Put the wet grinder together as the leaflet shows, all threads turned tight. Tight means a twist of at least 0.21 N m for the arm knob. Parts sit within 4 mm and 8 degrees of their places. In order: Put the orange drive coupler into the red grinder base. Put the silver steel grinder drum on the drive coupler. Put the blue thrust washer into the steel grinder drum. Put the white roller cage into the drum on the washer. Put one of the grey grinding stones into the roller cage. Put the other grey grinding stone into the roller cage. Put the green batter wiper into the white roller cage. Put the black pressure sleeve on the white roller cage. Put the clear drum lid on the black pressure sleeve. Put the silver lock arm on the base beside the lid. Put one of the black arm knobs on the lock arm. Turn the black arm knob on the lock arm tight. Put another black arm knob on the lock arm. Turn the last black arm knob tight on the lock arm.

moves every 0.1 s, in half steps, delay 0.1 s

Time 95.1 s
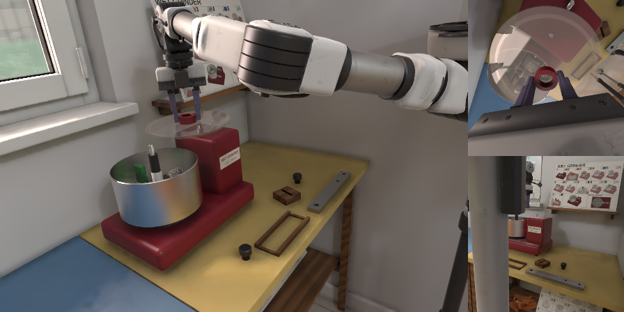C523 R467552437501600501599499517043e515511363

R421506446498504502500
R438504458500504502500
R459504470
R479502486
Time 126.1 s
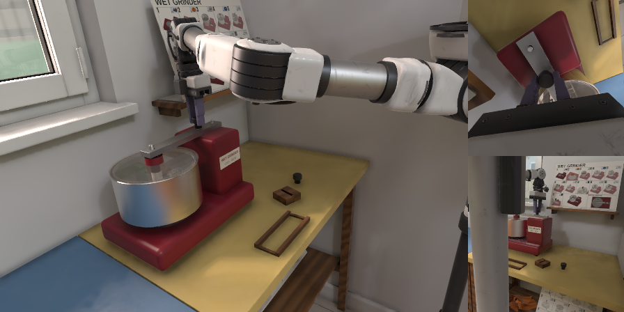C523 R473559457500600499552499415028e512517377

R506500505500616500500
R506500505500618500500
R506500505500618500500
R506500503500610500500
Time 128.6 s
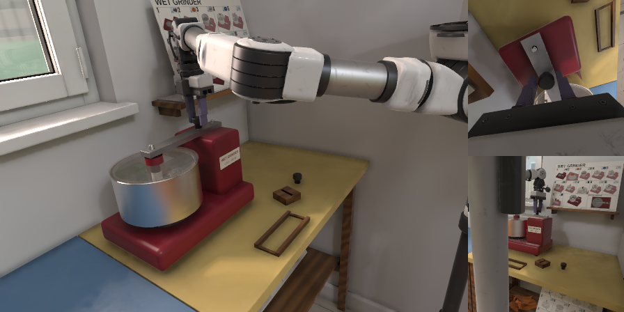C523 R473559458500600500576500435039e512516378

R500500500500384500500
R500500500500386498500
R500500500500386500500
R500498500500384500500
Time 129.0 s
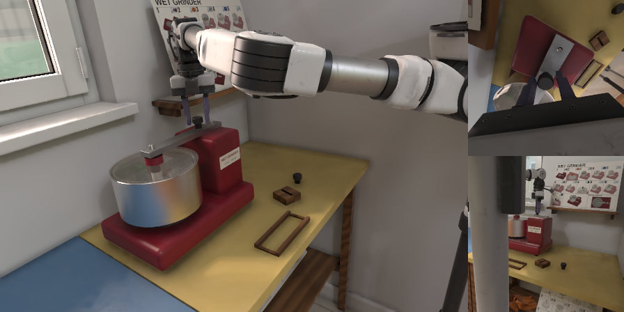C523 R473559458500600500599500512039e512514377

R500498500500384500500
R500500500502384500500
R500500500502384500500e502492496
R500500500500384500500
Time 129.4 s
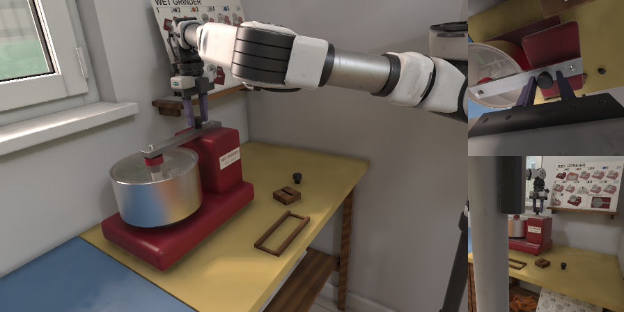C523 R473559457500600500557500582039e513511377

R500500500500384498500
R500500500500384500500
R500500500500386500500
R500500500500386500500
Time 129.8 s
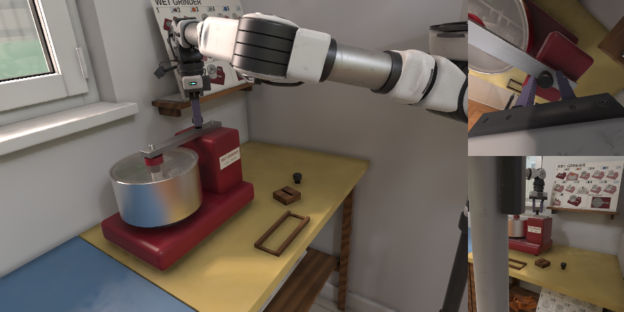C523 R473559457500600500477500597039e514509377

R500500500500384500500
R500500500500392500500
R500500500502430500500
hold
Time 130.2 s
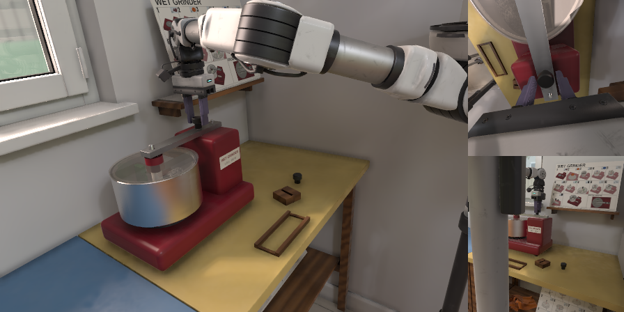C523 R473559457500600500415500553039e515504377

R500500500500496500500
R500500500500500500478
hold
hold
hold
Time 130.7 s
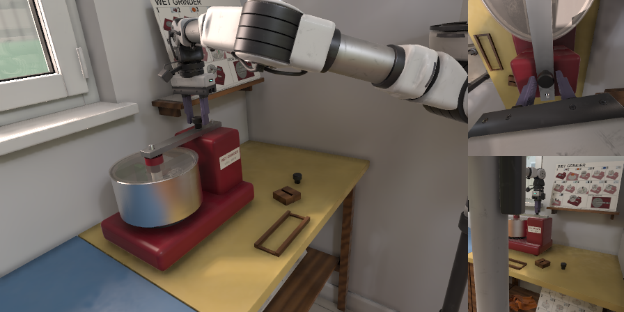C523 R473559457500600500413500548039e515504377

hold
hold
R500500500500508500500
R500500500498546500500
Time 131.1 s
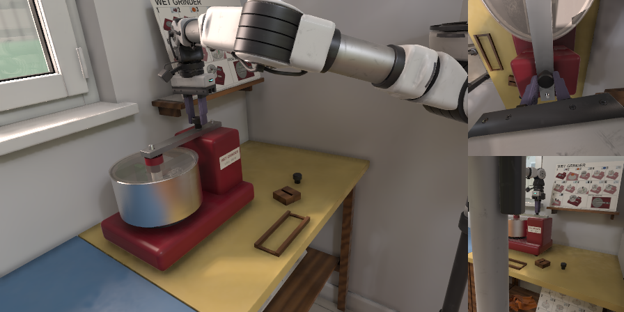C523 R473559457500600500413500549028e515504377

R500500500498590500500
R500500502500612500500
R500500502500616500500
R500500502500616500500
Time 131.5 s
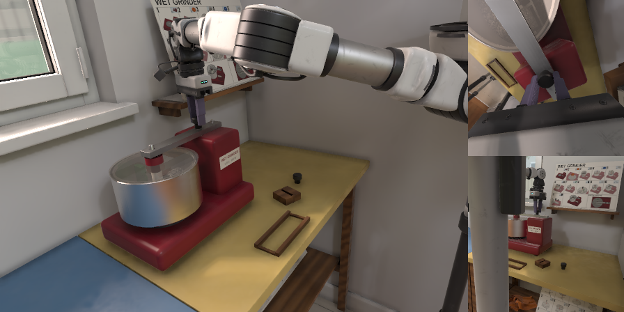C523 R473559457500600500449500586028e514506377

R498500502500616500500
R498500502500616502500
R498500504500616502500
R500500504500616502500
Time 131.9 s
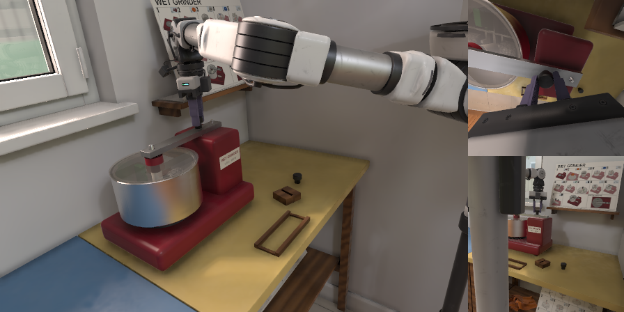C523 R473559457500600500530500595028e513510377

R500500504500616502500
R500500504500616502500
R499500506500616502500e496518504
R499500506500616502500
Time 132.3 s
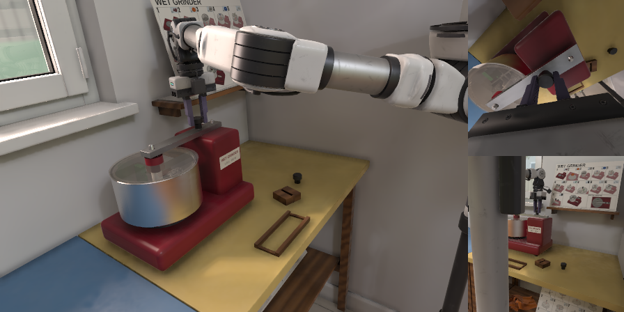C523 R473559457501600500591499542028e513513377

R501500506500616502500
R501498506502616502500
R501498506502616500500
R501498506502616500500
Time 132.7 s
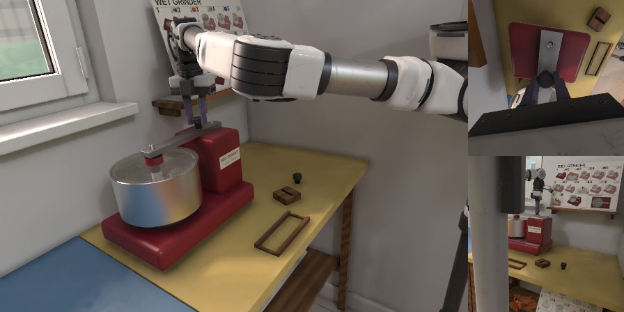C523 R473559457500600499592499461028e512516377

R503498506502616500500
R503498506502616500500
R504498504502618500500
R504498504502618500500
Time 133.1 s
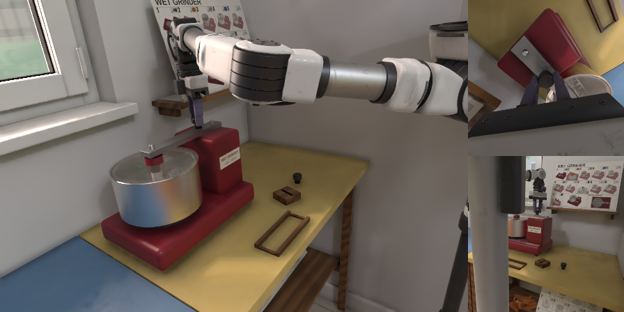C523 R473559457500600499533499406028e511517377

R504498504502616500500
R506498505502616500500
R504498502500608500500
R504498502500570500500
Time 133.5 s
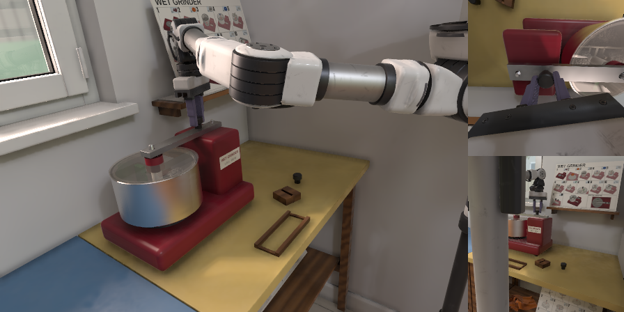C523 R473559457500600500452500412028e511519378

R504498502500528500500
hold
hold
R504498502500500500511
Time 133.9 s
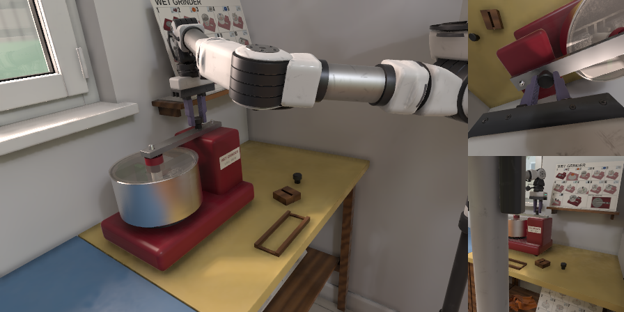C523 R473559457500600500427500431028e511519378

hold
hold
hold
R500500500500490500500
R500500498500452500500
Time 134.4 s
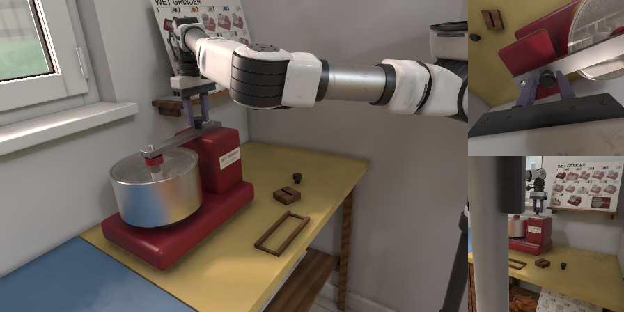C523 R473559458500600500427500432039e511519378

R500500498500412500500e500502498
R500500500502390500500
R500500500502384500500
R498500500500384498500
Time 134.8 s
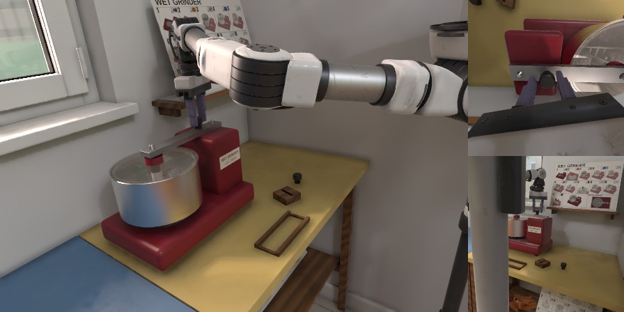C523 R473559458500600500471500404039e511519378

R500500500500384498500
R500500500500384500500
R500500500500384500500
R500500500502384500500
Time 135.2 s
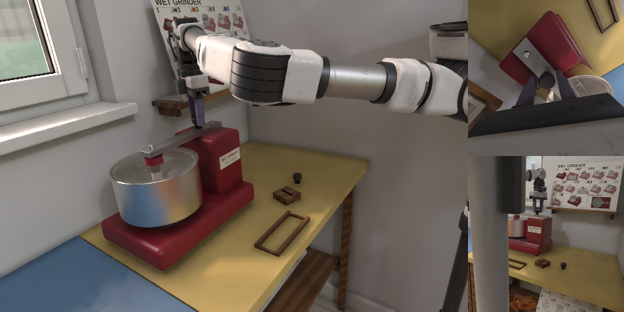C523 R473559457500600500552500415039e511517378

R500500500502384500500
R500500500500384500500
R500500500500384498500
R500500500500386498500
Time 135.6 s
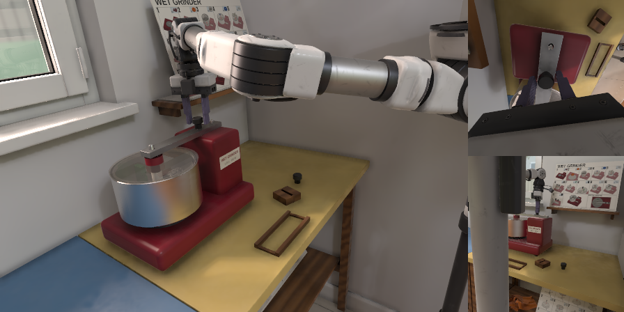C523 R473559457500600500596500472039e512515377

R500498500500386500500
R500498500500384500500
R500500500500384500500
R500500500500384500500
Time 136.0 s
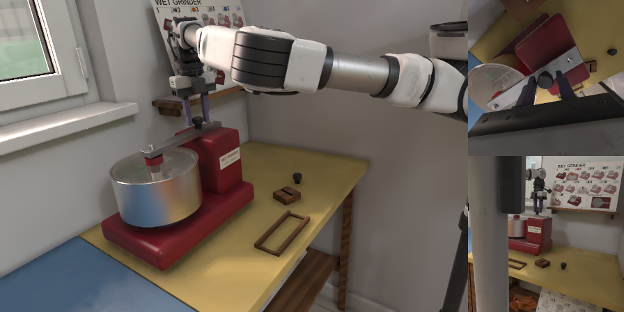C523 R473559457500600500580500560039e513512377

R500500500500384500500e502492500
R500500500500384500500
R500500500502384500500
R500500500502386500500
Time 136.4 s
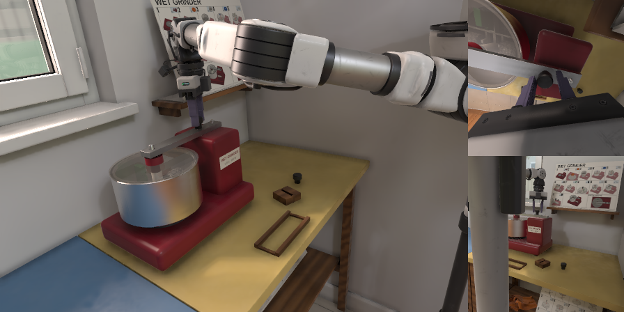C523 R473559457500600500508500600039e513510377

R500500500500386500500
R500500500500384500500
R500500500500392500500
R500500500500430500500
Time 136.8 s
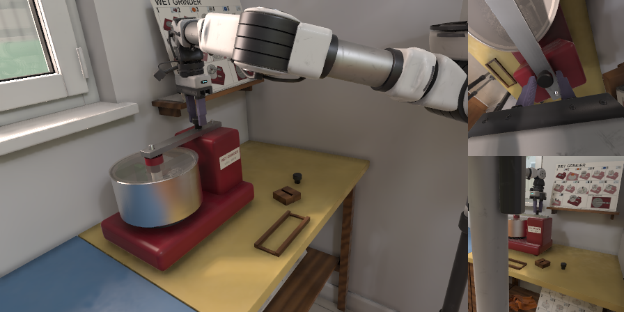C523 R473559458500600500432500573039e514506377

hold
hold
R500498500500500498478
hold
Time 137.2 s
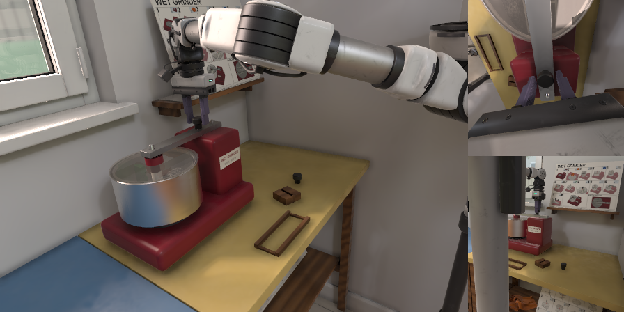C523 R473559458500600500413500549039e515505377

R500500500500500500500
hold
hold
hold
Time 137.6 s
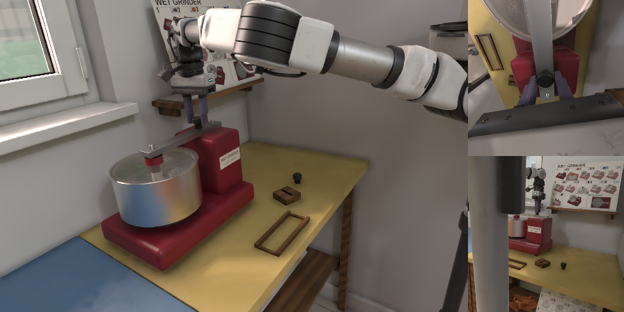C523 R473559457500600500413500549030e515505377

R500500500500508500500
R500500500500546500500
R500500500500588500500
R500500500500612500500
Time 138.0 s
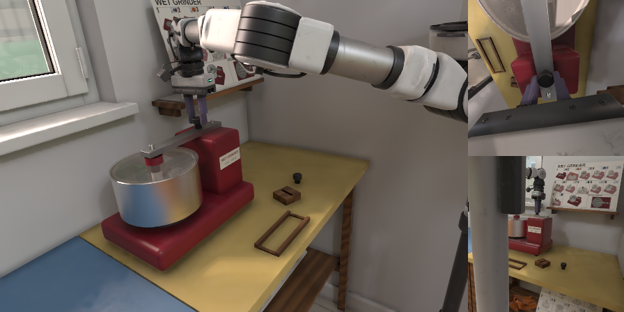C523 R473559457500600500420500560029e515505377

R498500500500616500500
R498500502500616500500
R498500502500616502500
R498500504500616502500
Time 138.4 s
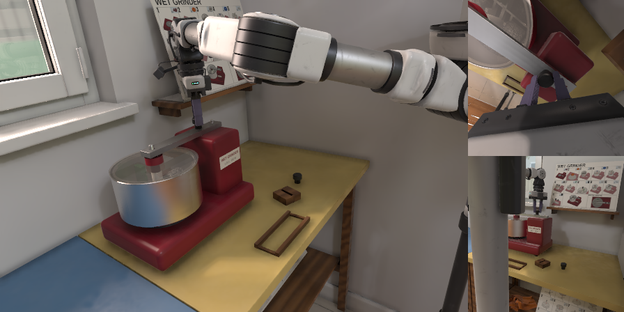C523 R474559457501600500488500599029e514509377

R498500504500616502500
R498500504500616500500
R498500504500618500500
R499500506500618502500
